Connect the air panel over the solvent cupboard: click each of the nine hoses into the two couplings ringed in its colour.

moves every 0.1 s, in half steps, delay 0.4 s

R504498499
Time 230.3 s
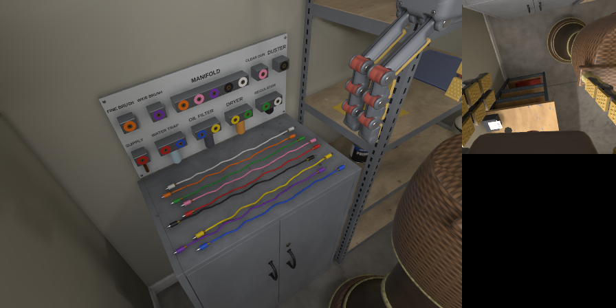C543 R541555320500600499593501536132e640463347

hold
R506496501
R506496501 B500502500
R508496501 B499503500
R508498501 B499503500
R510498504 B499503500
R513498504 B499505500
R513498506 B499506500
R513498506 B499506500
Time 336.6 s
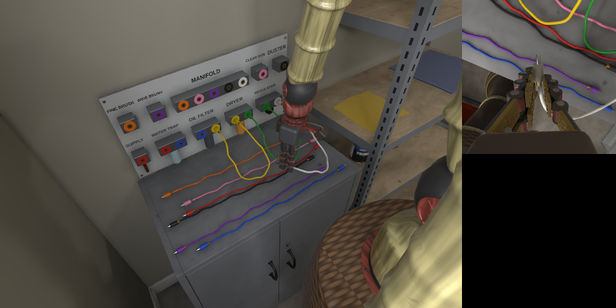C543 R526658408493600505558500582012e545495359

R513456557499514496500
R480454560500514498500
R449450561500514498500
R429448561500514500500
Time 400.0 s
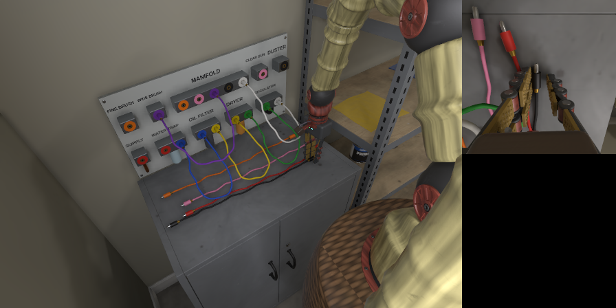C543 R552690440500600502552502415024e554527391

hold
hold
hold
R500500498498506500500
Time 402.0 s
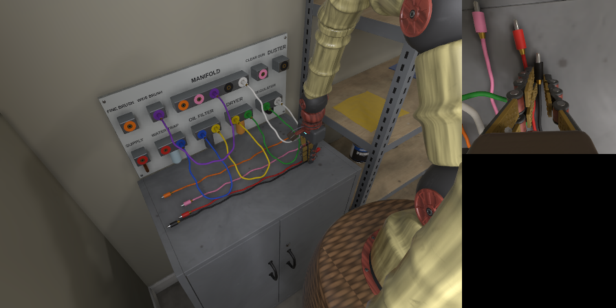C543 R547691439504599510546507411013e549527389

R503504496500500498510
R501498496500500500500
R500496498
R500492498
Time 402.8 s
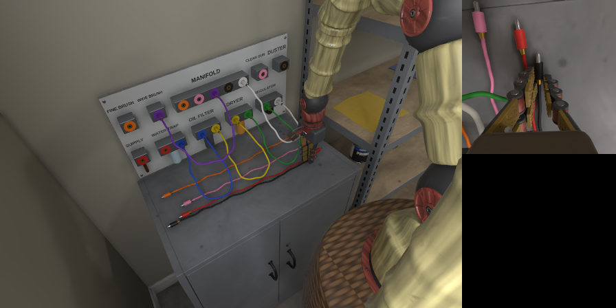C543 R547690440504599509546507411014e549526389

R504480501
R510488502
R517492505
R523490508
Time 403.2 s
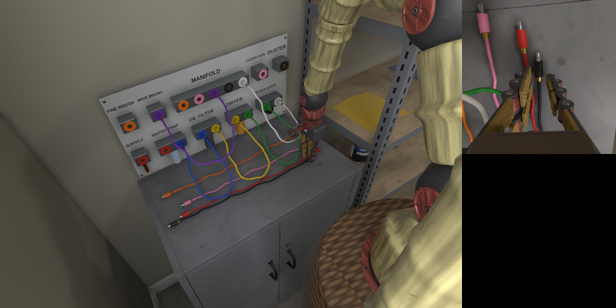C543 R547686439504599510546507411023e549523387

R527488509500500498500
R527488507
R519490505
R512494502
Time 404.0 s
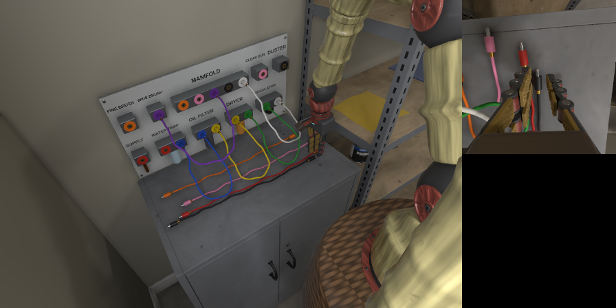C543 R555683442505599509546506411023e554521387

hold
hold
R491506494493500503500
R481518493487500506500
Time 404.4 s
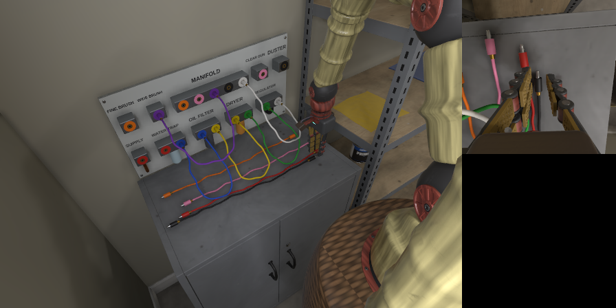C543 R555683443505599509546506411023e554521387

R479528492485500508500
R485532493489500506500
R494524485
R503512482
R505504481
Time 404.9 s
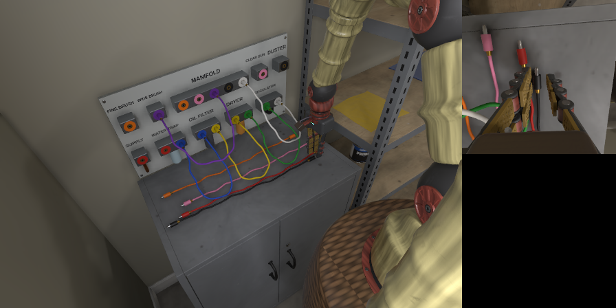C543 R553686442503600503546502411023e554525390

R503504484
R494502487505500497500
R486500488509500493500
R482498487512500492500
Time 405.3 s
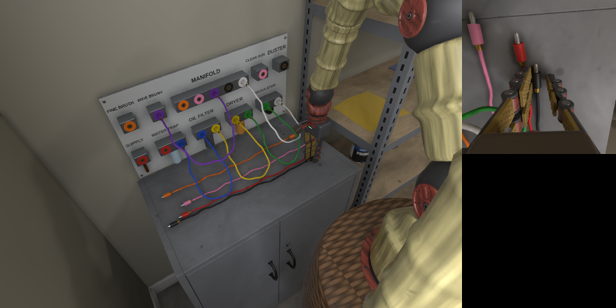C543 R552690440501600500546500411023e554527391

R486498488509502493500
R491498492
hold
hold
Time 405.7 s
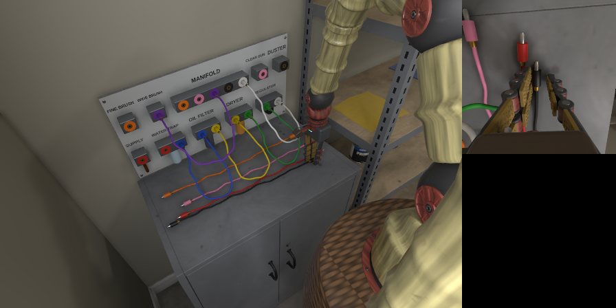C543 R550691438503600505546503411023e551526389

hold
R500498500500504500500
R498500502500506500500
R498504502500506500500
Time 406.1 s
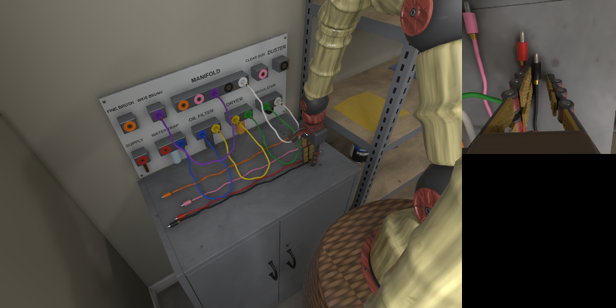C543 R549691437506600508545505411023e549526388

R498508500500504500500
hold
R500508498500502500477
hold
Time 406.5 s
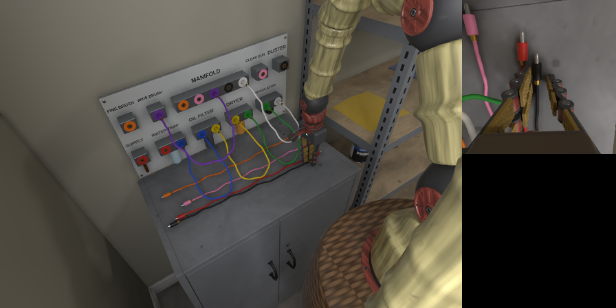C543 R549691437506600508543504410023e549526388

hold
hold
hold
hold
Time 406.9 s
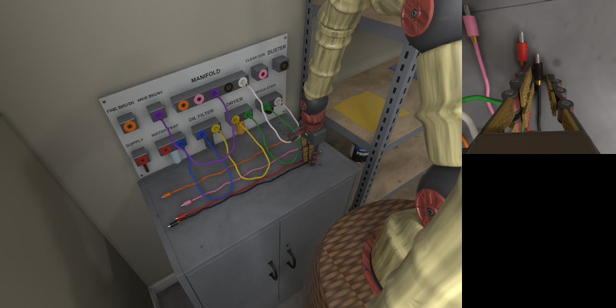C543 R548691438505599509541506409022e549527389

hold
hold
hold
hold
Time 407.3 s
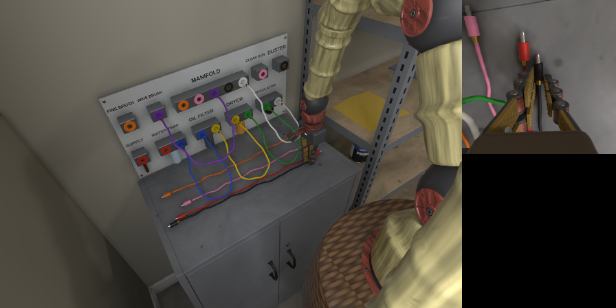C543 R548691438505599509541506409013e549527389

hold
hold
R503502494
R503498494
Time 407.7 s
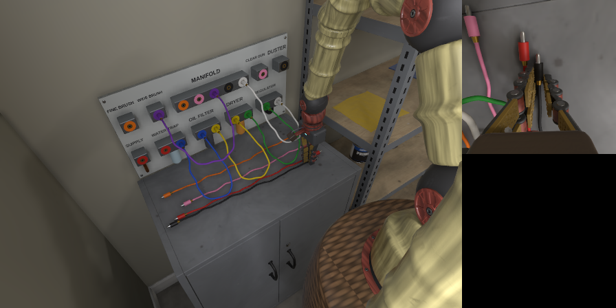C543 R548691438505599509541506409013e549527389

R505486495498498500500
R507470495498494500500
R510448500500488500500
R516434499500482500500
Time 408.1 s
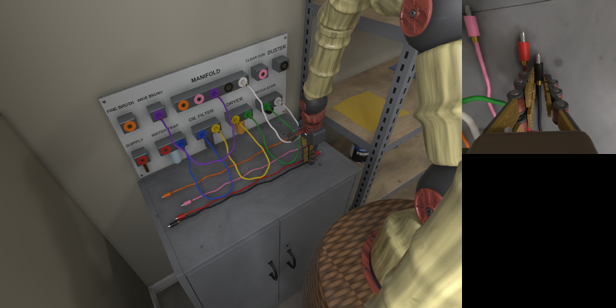C543 R548691438505600508541505409012e549527389

R522420500500474500500
R526414502498468498500
R530408505498464498500
R532408503498462500500
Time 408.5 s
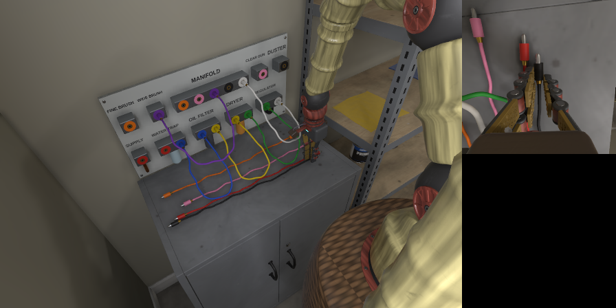C543 R550684438505600508547505412012e551519385

R532408503498462500500
R534408504498462498500
R534406506498462498500
R534406504498462498500
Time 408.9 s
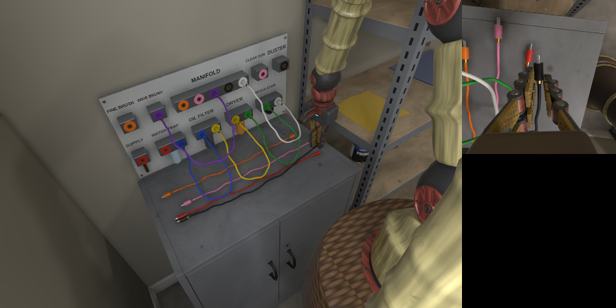C543 R556666439504599509566504425012e556505377

R532406503498462500500
R532408501498460500500
R532408503498460498500
R534408504500462498500
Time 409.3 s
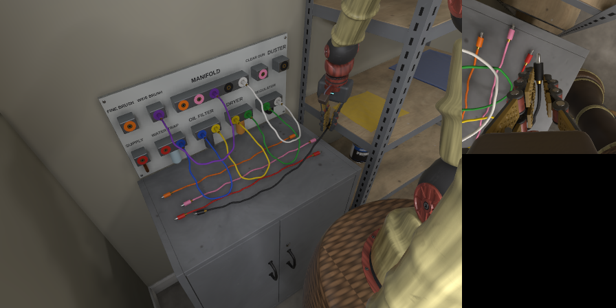C543 R563647440502600510585503447012e561494368

R532406503500462498500
R530410505500462498500
R518422513498462498500
R502442523498464498500
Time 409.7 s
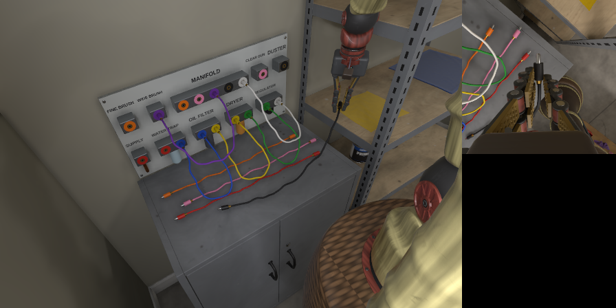C543 R570628441500600510596502473012e564485358

R483464540500468498500
R465484551500470500500
R449504562500472500500
R435520572502474500500
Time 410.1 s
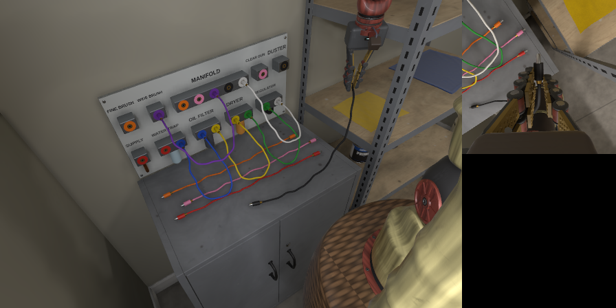C543 R575611443499600510600501501012e566480352

R429528575502474498500
R426528577502474498500
R427526575502476500500
R431526576504478503500
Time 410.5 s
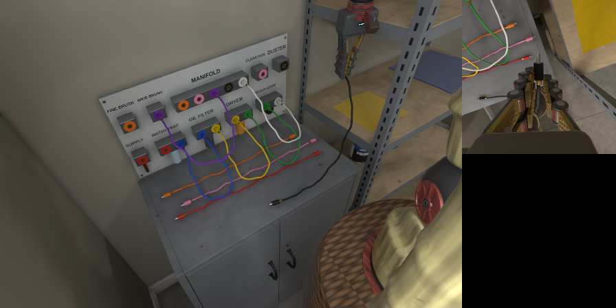C543 R569609453497600509598501520012e564483359

R437524573504480501500
R444520566504484501500
R454514555502490500500
R466508543502494500500
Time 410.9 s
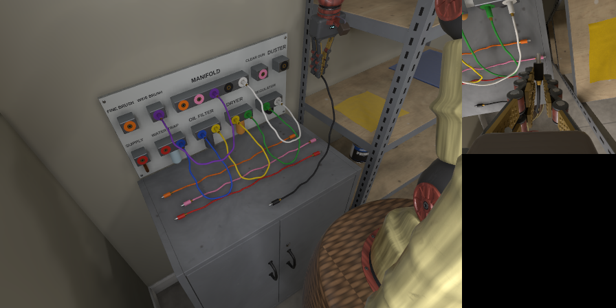C543 R552616473497600508592500540012e556497376

R479504527
R487500516
hold
hold
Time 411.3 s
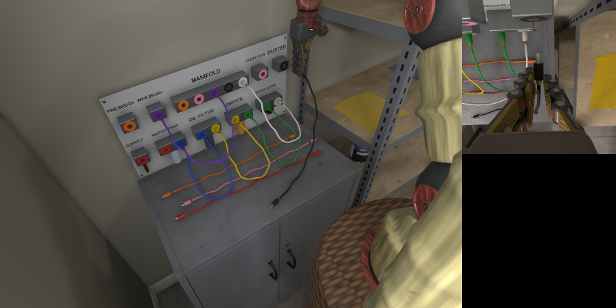C543 R542621485496600508587500549012e552506384

hold
hold
hold
R495496503502500500500
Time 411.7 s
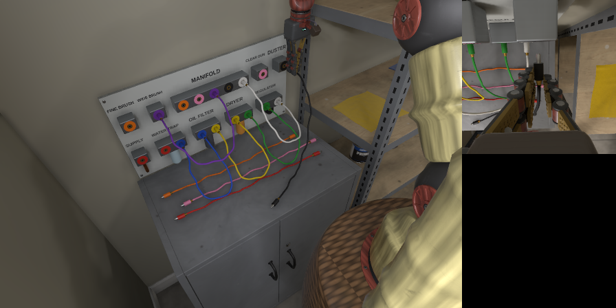C543 R539622490496600509587499550012e551509387

R490496509502498502500
R488496514502498502500
R487498518
R489498518502500500500
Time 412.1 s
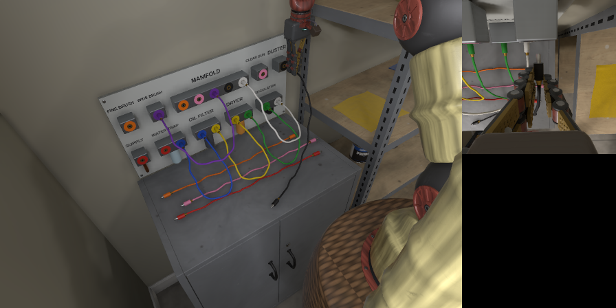C543 R539622490496600509587499550012e551510387

R489496516
R489490520506500503500
R488488526508500503500
R487486530508500503500
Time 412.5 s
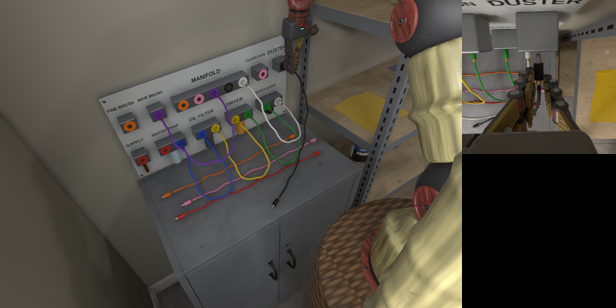C543 R537622494494599509586500550012e550513390

R484486538512500504500
R481484541
R484486538512502504500
R484486536
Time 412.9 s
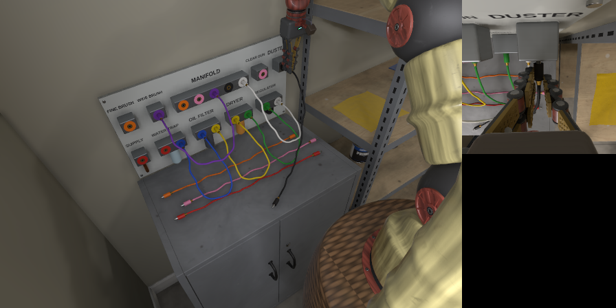C543 R536622496494599508586501551012e549517392

R487488530
R493492517508502501500
R497494506506502501500
R501498496504500501500
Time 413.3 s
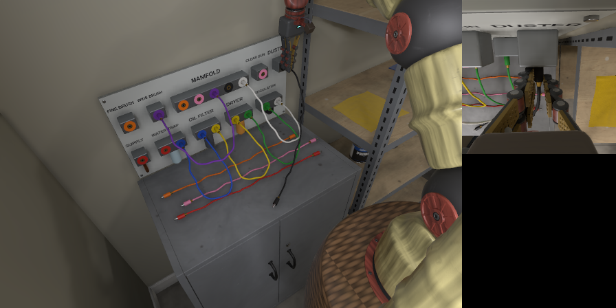C543 R535622497493599509586501551013e549520394

R504498490502500498500
R504498488
hold
hold
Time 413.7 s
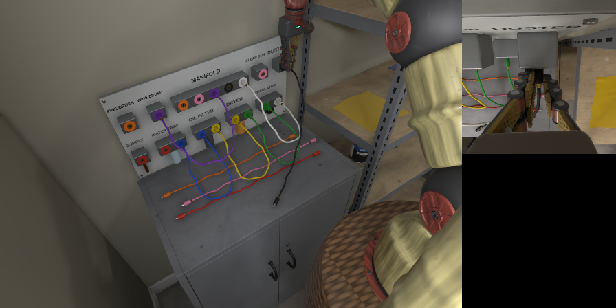C543 R535622498494599510586501551012e549517393

R501498494500500500510
R498496498500500500509
hold
hold
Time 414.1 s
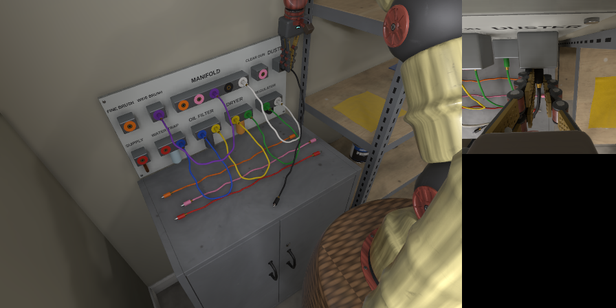C543 R535622498494599511586500551012e549515391

hold
hold
R501498494502502500500
R504498490
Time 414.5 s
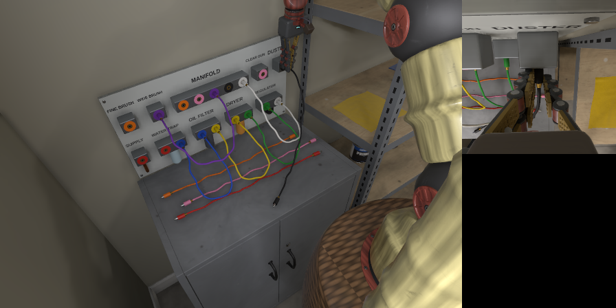C543 R535622498494599511586500551016e549515391

R504498487502504500500
R504496488
R501496492
R501498494500502500500
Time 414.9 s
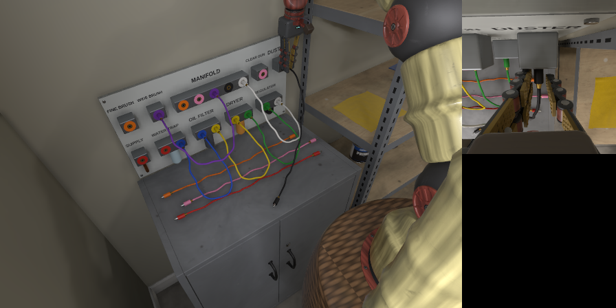C543 R535622497494599511587500550021e549514390

R499498496500502500479
R498496498500500500500
hold
hold
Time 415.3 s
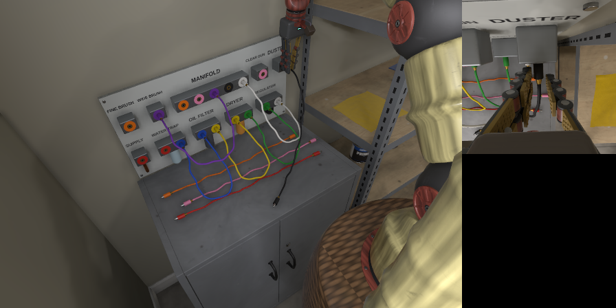C543 R536622496494599512587499549021e549513390

hold
hold
hold
hold
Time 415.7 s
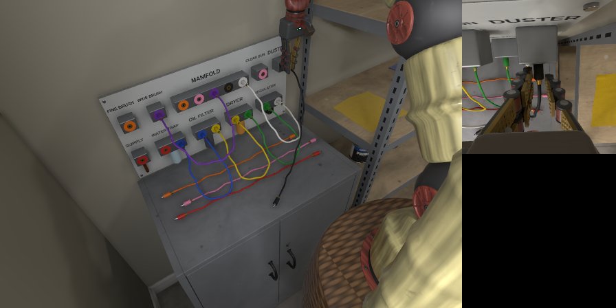C543 R535622496494599512588499548014e549513390

hold
hold
hold
hold
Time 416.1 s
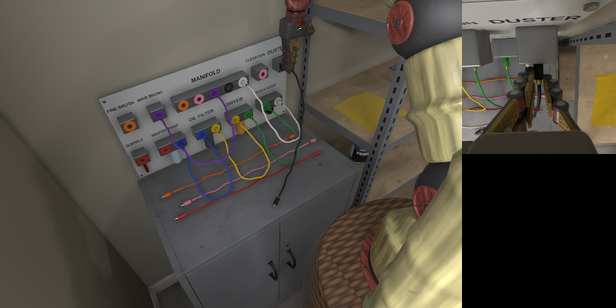C543 R535622496494599512588499548013e549513390

hold
hold
R501496494
hold
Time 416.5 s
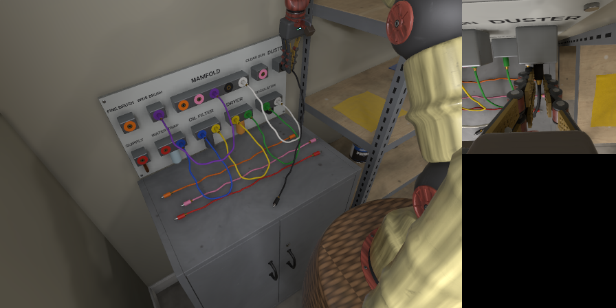C543 R535622496494599512587499548012e549513390

hold
R501496496504500503500
R500494500507500505500
R497492508509500506500
R493490515508500503500
R490488523508500503500
R485488530
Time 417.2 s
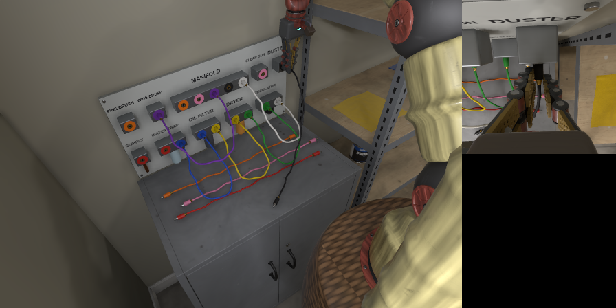C543 R535622496493599513587500549012e550512389

R484486534
R484486538512502504500
hold
R485488532
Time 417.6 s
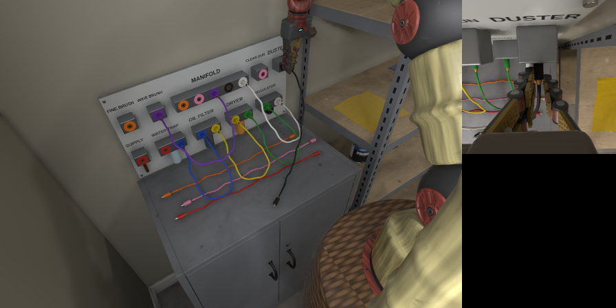C543 R536622496491599514587501549012e550513390

R491490519508502501500
R495494507504502499500
R498496498502502498500
R501498492
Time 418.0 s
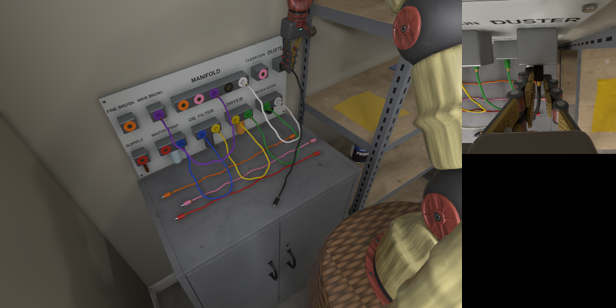C543 R535622497491599514587501550012e550516392

R502498490
hold
hold
R499498494500500500511
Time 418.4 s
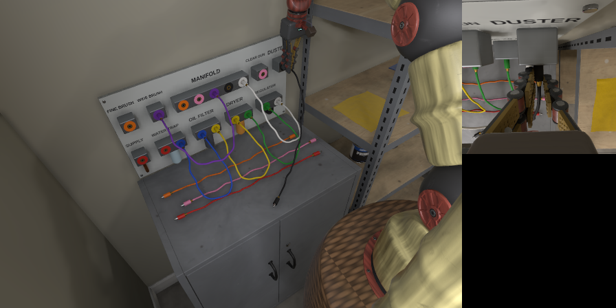C543 R535622497492599514587500550012e550514390

R498496498
hold
hold
hold
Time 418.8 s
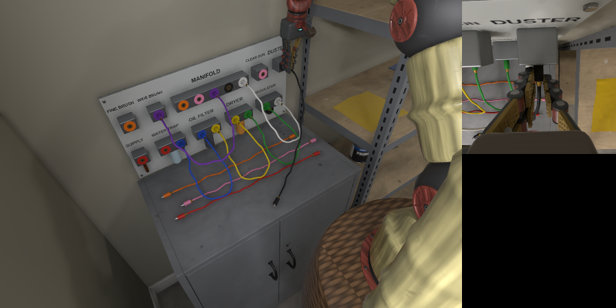C543 R535622497492599515587500549012e550512389

hold
R499490494
R501482492
R504470487
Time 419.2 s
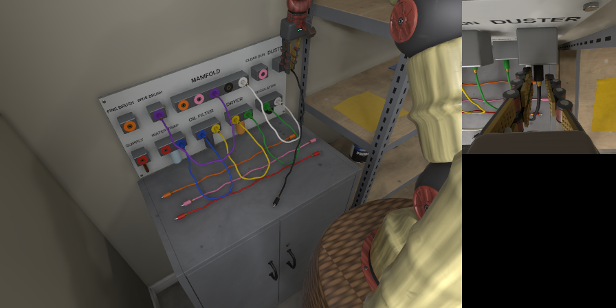C543 R535622497492599515587500549023e550512389

R507462483
R503468480500496500500
R496482475500490500500
R490494462498482500500
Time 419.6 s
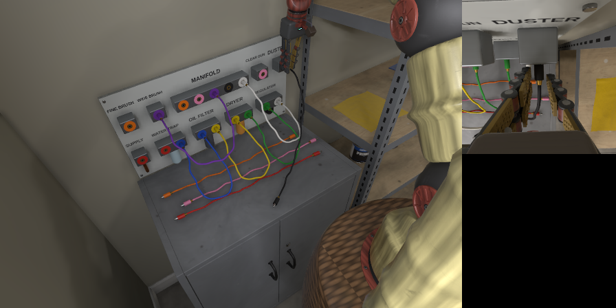C543 R535621496492599515587500549023e550511388

R486494451498476500500
R482498438498470500500
R480506428498464500500
R480516424498462502500
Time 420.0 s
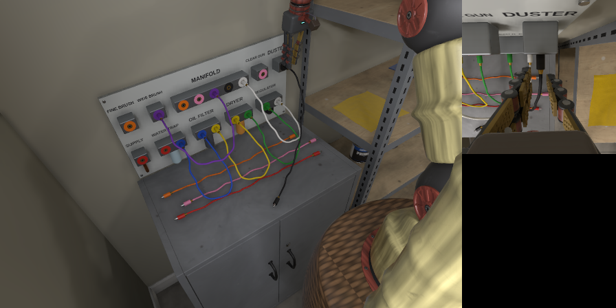C543 R536616492491599515584500553023e551505383

R480522426498462502500
R480526428498462500500
R479526430496462499500
R481526430496462499500
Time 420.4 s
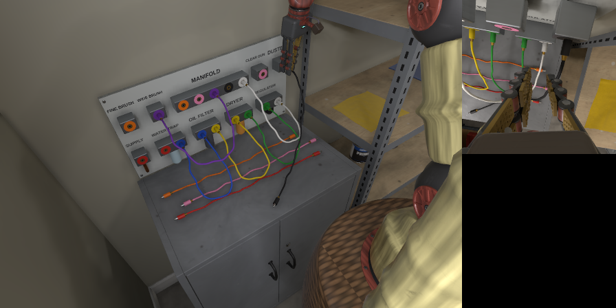C543 R532617479489599511570500572023e550498377

R482528428498462500500
R482526428498464500500
R482526426498464500500
R482526428498462500500
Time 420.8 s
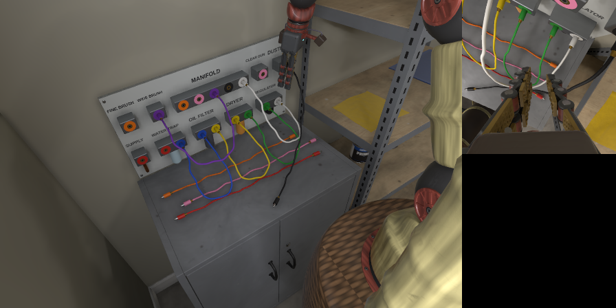C543 R528622466486599507550501586023e549496373

R482528428498462500500
R483528430498462498500
R483530430498462498500
R483534432498462500500
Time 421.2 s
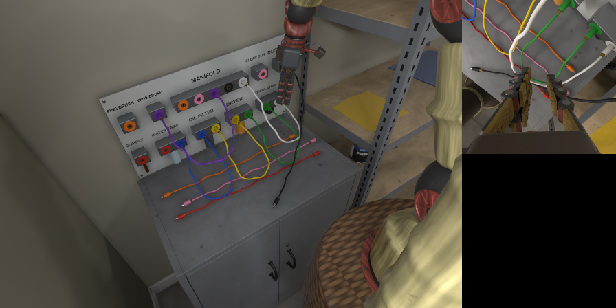C543 R524629451486599502525501597023e547493368

R485538435498464500500
R486542439498464498500
R486544441498462498500
R486544441498462500500
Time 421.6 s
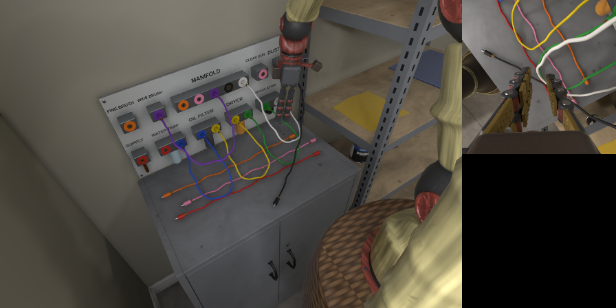C543 R519637435487599497494502600023e544492364

R488546439498462500500
R488546439500462500500
R487546441500464500500
R486544441500464498500
